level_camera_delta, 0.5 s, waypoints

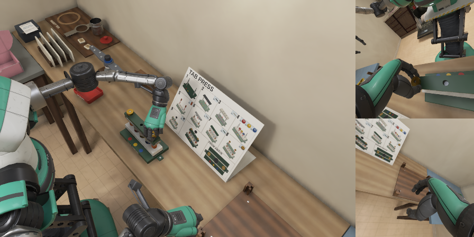R 12 806 278, 1 100 0, 91 -1 41, 50, tips 15 14 124, 24 79 126, 7 79 126, -10 40 66, -21 39 59. L -98 922 695, 1 100 1, 35 -1 94, 21, tips 16 -28 124, 24 -63 125, 6 -65 126, -10 -43 56, -22 -42 51. Base. Camera 1064, 0 77 64, 100 0 0

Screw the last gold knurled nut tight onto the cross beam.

R500501500500500500501t500500500i500500500m500500500r500500500l500500500 L500500499500469501508t499505500i500495500m500494500r500500500l501500500 B500500500
